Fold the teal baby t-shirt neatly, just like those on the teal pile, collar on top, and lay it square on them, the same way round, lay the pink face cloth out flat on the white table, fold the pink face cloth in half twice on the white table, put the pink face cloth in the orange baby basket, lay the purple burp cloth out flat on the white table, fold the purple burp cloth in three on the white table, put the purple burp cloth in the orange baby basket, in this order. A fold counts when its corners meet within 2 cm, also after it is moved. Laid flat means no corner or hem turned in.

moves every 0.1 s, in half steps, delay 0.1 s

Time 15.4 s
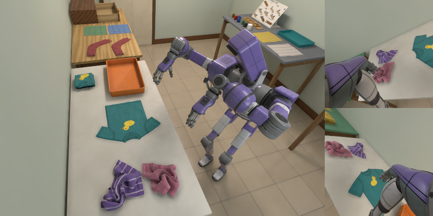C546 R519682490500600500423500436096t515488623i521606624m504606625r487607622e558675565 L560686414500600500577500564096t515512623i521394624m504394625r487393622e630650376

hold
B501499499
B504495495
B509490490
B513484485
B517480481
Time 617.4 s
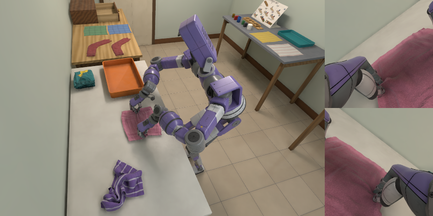C546 R472753486500600500405500468000t515535625i521550626m504549625r487547622e507707569 L488754437499600500595501532000t515465624i521449626m502450625r488453622e556696384

R497486501 L501486498
R497480501 L500478500498498499500
R499474502 L500474500m503512494
R499470502 L499470502501500498500t504464483
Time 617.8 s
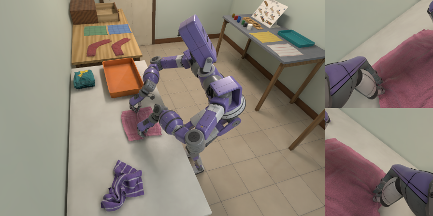C546 R471751486500600500405500468000t515535625i521550626m504549625r487547622e506706570 L488751437500600500595500532000t515465624i522450625m502450625r488453622e556694383

R499468502 L500468500
R500470500501500498500 L500468500499500497500
R502470501 L500468500499500497500
R503468499502500497500 L502468501501500496500
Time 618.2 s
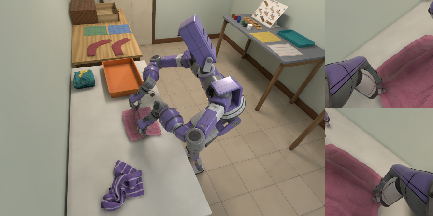C546 R471745487500600500405500468000t515535625i521550626m504549625r487547622e505703570 L488745437501600500595499532000t516465624i522450625m509449626r488453622e556692383

R504468501502500494500 L504470501503502492500e498476496
R506468502503502492500 L504468501503502492500
R508468503504502491500 L506468502503500492500
R511470502504502491500e490478493 L508468503504502491500
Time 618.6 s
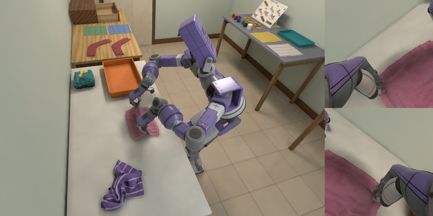C546 R472738487504600501405504469000t515535625i521550626m504549625r487547622e504700569 L489738437505600501595495532000t516465624i522450625m508450626r488453622e555687383

R511470502504500491500 L508470503505502489500
R511472505504500491500 L506472502504502491500
R511470505502502489500 L508472503502502489500
R512472503502502489500 L509472504504502491500
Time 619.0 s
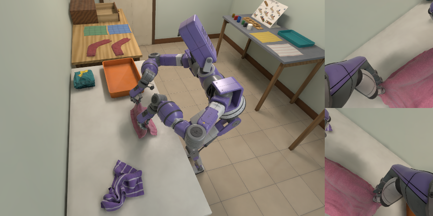C546 R475732488510599504405511469000t515535625i521550626m504549625r487547622e502696567 L491732438512599504595488530000t516465624i522450625m508450626r488453622e554684383

R512474503504502491500 L509472504503500492500
R514476504504500491500 L512476503503500492500
R516474505504500491500 L514476504502500489500
R517474506504500491500 L517474504502502489500
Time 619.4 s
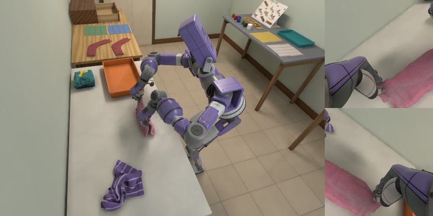C546 R478726488517598506406518471000t515535625i521550625m504549625r487547622e501693566 L493726439518598505594482529000t516465624i522451625m508450626r488453622e554681383

R518476505504502491500 L516476505504502491500
R518476505502502489500 L518476505504500491500
R518478505502500489500e497484498 L518478505502500489500
R517480506503500492500e496476502 L516480505502502489500
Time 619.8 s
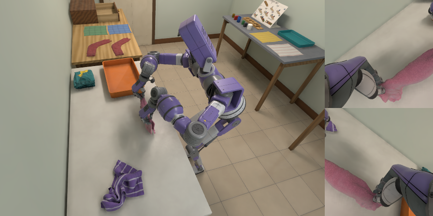C546 R482721490524597508407525472000t515535625i521550625m504549625r487547622e500691565 L497721439525597507592474528000t516465624i522451625m508450626r488453622e553679383

R516486505503500492500e498476503 L514486504503502492500e497486501
R512490503e498480506 L511490502502500494500
R506492502502502497500e498484499 L506492502
R503496502501502498500
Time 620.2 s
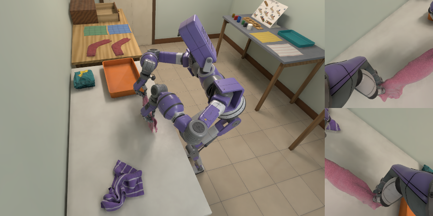C546 R485718491529595509409530472000t515535625i521550625m504549625r487547622e499686566 L500718440530595508591469527000t516465624i522451625m508450626r488453622e553676383

R500500500
R500502500
hold
hold
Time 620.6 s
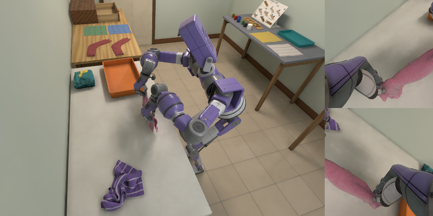C546 R486717491530595509409531473000t515535625i521550625m504549625r487547622e499686566 L500717441531595508591468527000t516465625i522451625m508450626r488453622e553676383

hold
hold
hold
hold
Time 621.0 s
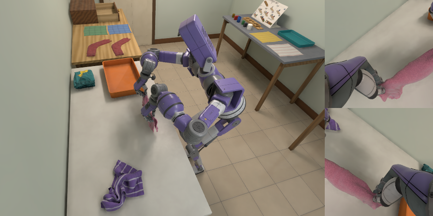C546 R486717491530595509409531473000t515535625i521550625m504549625r487547622e499686566 L500717441531595508591468527000t516465625i522451625m508450626r488453622e553676383

hold
hold
hold
hold
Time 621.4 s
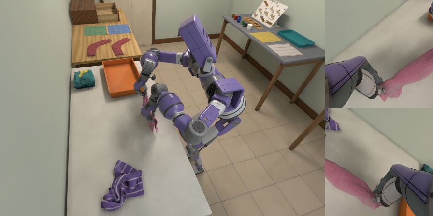C546 R486717491530595509409531473000t515535625i521550625m504549625r487547622e499686566 L500717441531595508591468527000t516465624i522451625m508450626r488453622e553676383

hold
hold
hold
hold
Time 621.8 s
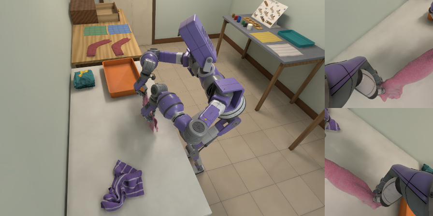C546 R486717491530595509409531473000t515535625i521550625m504549625r487547622e499686566 L500717441531595508591468527000t516465624i522451625m508450626r488453622e553676383

hold
hold
hold
hold
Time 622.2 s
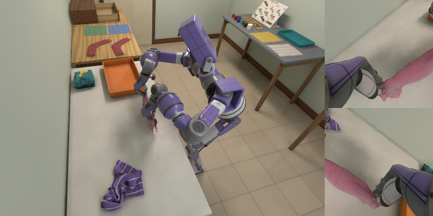C546 R486717491530595509409531473000t515535625i521550625m504549625r487547622e499686566 L500717441531595508591468527000t516465624i522451625m508450626r488453622e553676383

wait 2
R502504501501500498500 L503504499501500498500
R504510501501500496500 L506510502502500497500
R506518502502500494500 L506516502503500495500
R506520502501500491500 L506520502503500492500
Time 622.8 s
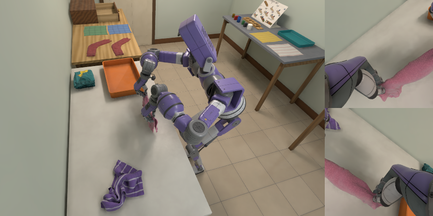C546 R486718491531595509409532473000t515535625i521550625m504549625r487547622e499686566 L501718441532594509590467527000t516465625i522451625m508450626r488453622e553676383

R504524501502500489500 L504524501504500491500
R503524499503500488500 L502526501505502489500
R497524498504500491500 L496524499504502491500
R489520498503500492500 L491520496501500491500
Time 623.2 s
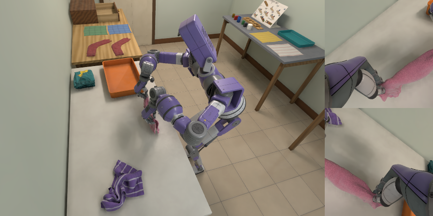C546 R487723491538592511412539474000t515535625i521549625m504549625r487547622e499688565 L502723441537592512588461526000t516465625i522451625m508450626r488453622e553679383

R482518495503500492500 L484518495501500491500
R477516492503500492500 L476516494503500492500
R473514490502500494500 L471514493503500495500
R472512491501500496500 L472512491502500497500
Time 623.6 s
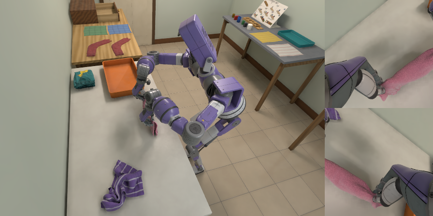C546 R484727490543589513414545475000t515535625i521549625m504549625r487547622e499690563 L499727440543589513586455525000t516465625i522451625m508450626r488453622e551681385

R472510491501500496500 L472510491501500496500
R474510493 L474510493
R474508493501500498500 L474508493501500498500
R474508493501500498500 L474508493501500498500
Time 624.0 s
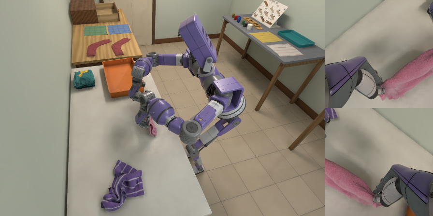C546 R478729488546588513416548475000t515535625i521549625m504549625r487547622e498691559 L493729439546588514584452524000t516465625i522451625m508450626r488453622e548682387

R472508491 L474506493
R471508493501500498500 L474508493
R474508493 L474508493501500498500
R476508494 L474510493
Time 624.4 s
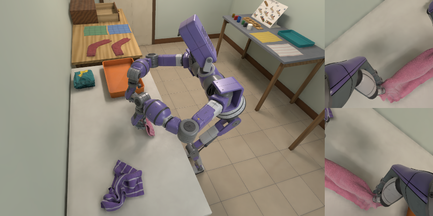C546 R473731487547587514416549475000t515535625i521549625m504549625r487547622e497691556 L488730437547587514584451524000t516465625i522451625m508450626r488453622e546683390

R477510492501500498500 L477512492
R477512492 L477512492499500497500
R478514493499500497500 L477514492e487496513
R477516495e497498486 L477514495
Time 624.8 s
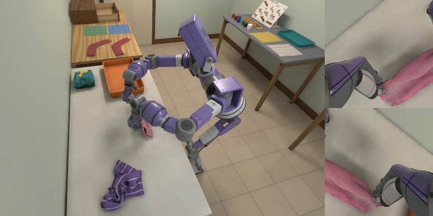C546 R468733485548586515417550476000t515535625i521549625m504549625r487547622e496691552 L483733435548586514583450524000t516465625i522451625m508450626r488453622e543684392

R477518495501500498500e496496483 L477516495501500498500
R478516493501500498500 L478516493
R478518493 L480520494
R478518493 L480518494
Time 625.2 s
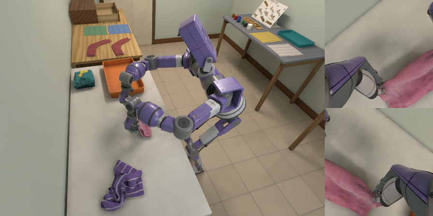C546 R463736484550585515418552476000t515535625i521549625m504549625r487547622e496691548 L478736434550585515582448524000t516465625i522451625m508450626r488453622e540684395

R480518494500500500500 L480518494499500497500
R480518494 L478518493
R477518495 L478518493
R478520493 L479518496
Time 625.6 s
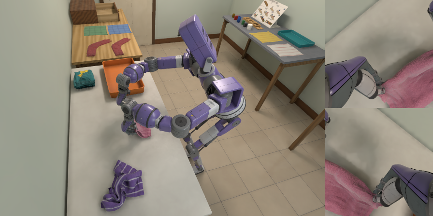C546 R459740483550585515418552476000t515535625i521549625m504549625r487547622e496692545 L474740433551585515581447524000t516465625i522451625m508450626r488453622e537685399

R480518494 L480518494
R483518494 L480520494
R482518495 L480520494
R480520494 L480520494
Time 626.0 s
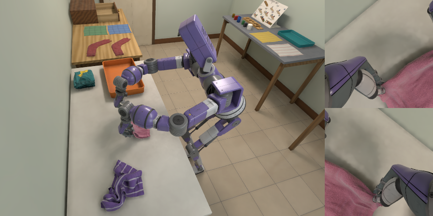C546 R455743481550585515418552476000t515535625i521549625m504549625r487547622e496693540 L469744431551585515581447524000t516465625i522451625m508450626r488453622e535687402

R478520493500500500500 L480518494
R480520494 L482518495
R484518495 L483518496
R486516496 L486516496
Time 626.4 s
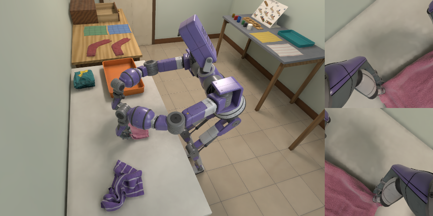C546 R450748480551585515419553476000t515535625i521549625m504549625r487547622e496693535 L465748430551585515581447524000t516465625i522451625m508450626r488453622e533689407

R489512498 L488512497
R492508497 L492508497
L496504499
R498500499
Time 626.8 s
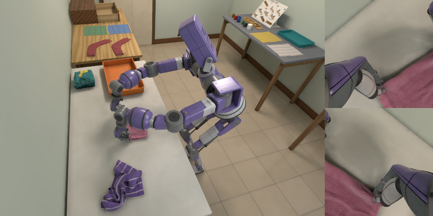C546 R448750480550585515418553476000t515535625i521549625m504549625r487547622e496694532 L463750430551585515581447524000t516465625i522451625m508450626r488453622e531690410

hold
hold
R497500501501500498500t504536483i497479489 L498500499t503465484
Rt503527489i498487494m501497497r500504500 L497502498t502474489i497512494m496506496r499495500
R494502498t501508497i499503499m500508500r500513500 L494502498t500492497i499495500m497495499r500490500
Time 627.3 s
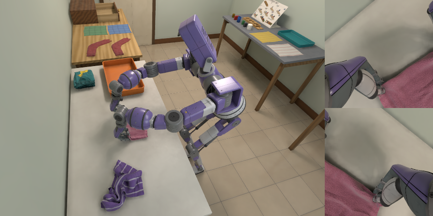C546 R448751479551585515419553476000t515535625i521549625m504549625r487547622e496694531 L463750429551585515582447524000t516465625i522451625m508450626r488453622e531690410

R492502497t500495499i501514500m500515500r500516500 L492502497t500505500i500487500m498486500r499480502
R489500498t501492500i503515501m500515501r501511500 L489500498t501509500i502485500m499488499r500486500
R489498498499500502500t501490500i502514499m500512500r500508500 L488498497501498503500t500511501i501486499m499488499r500491499
R488498497499500504500t500495500i500506499m500505500 L488496497499498504500t500506501i500494500m499495500
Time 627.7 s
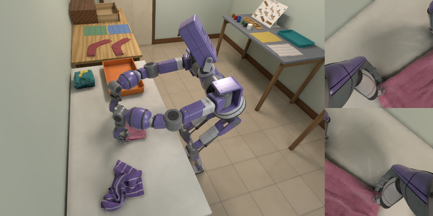C546 R446751479551585515419553476014t515532624i521561626m504562625r487562622e496693528 L461751429551585515581447524014t515468624i521439626m505438625r487436623e530690413

R489498495498500506500t500499500i500500499m500501500 L489496495498500506500t500501500i500499500
R489496495 L489498498i499502500m500501500
R488496497499500504500 L488498497499500504500m500501500
R488496497499500504500m500499500 L488498497499500504500i500501500
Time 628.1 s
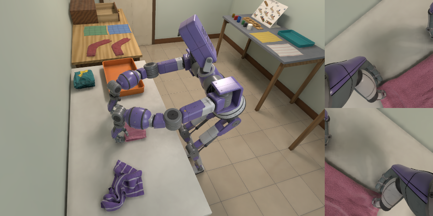C546 R444750478548586514417551475024t515527624i521566625m504567625r487566622e497692527 L458750428548587515583450525024t515473624i521433625m504433625r487434622e529689413

R488498497498500506500 L489496495497500505500
R488496497 L489496498497500505500
R489496498497500505500 L489496498499500504500
R491496496 L491496496499500504500
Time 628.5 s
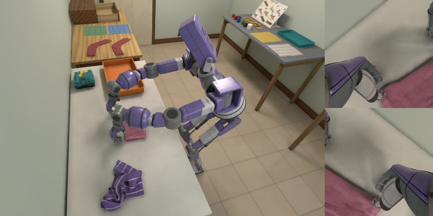C546 R441750478546588514416548475023t515528624i521566625m504566625r487566622e497692526 L456750428545588513585453525023t515472624i521434625m504434625r487434622e529689414

R492498497499500504500 L491496496499500504500
R492496497 L492496497498500503500
R496498499501500503500
R498498499499500502500
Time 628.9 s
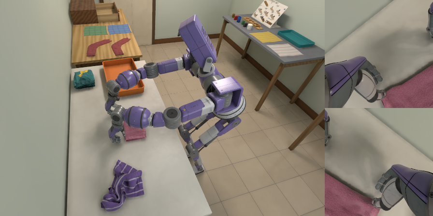C546 R439749477543589513414545475023t515528624i521566625m504566625r487566622e497691525 L454749427543590513586455525023t515472624i521434625m504434625r487434621e528688415

hold
hold
hold
R500494500499500504500t500494500i500507500m500507500r500507500 L498492499499502504500t500506500i500494500m500494500r500494500
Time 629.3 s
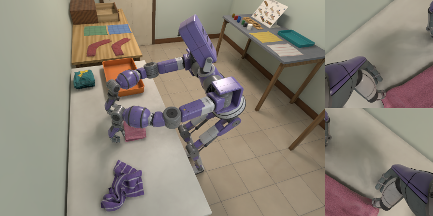C546 R439749477542590513414544474023t515528624i521566625m504566625r487566622e497691526 L454749427542590513586456525023t515472624i521434625m504434625r487434621e528688415

R500486500497498508500t500488500i500512500m500512500r501510500 L500484500499502509500t500511500i500488500m500489500r500489500
R501474503497496512500t500483500i500516500m500516500r500517500 L501472498496504514500t500516500i500484500m500485500r500485500
R503466502495494516500i500512500m500512500r500512500 L503466499496506517500t500513500i500487500m500487500r500487500
R503464502494492520500r500508499e495492556 L504464498495508518500e526482453
